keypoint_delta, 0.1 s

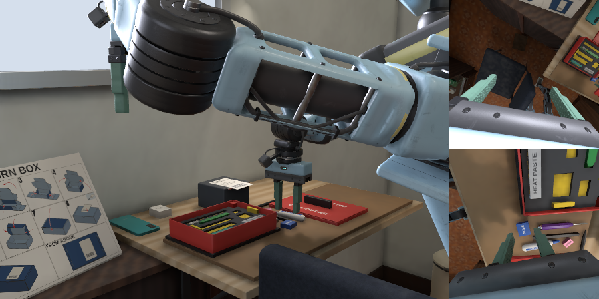R 160 370 1157, 0 100 0, -80 0 60, 41. L -121 62 741, -1 100 0, 51 0 86, 110. Base. Camera 438, 0 19 98, 100 1 0

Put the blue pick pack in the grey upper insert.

R504521502501500501500500501 L499500500 B500500500
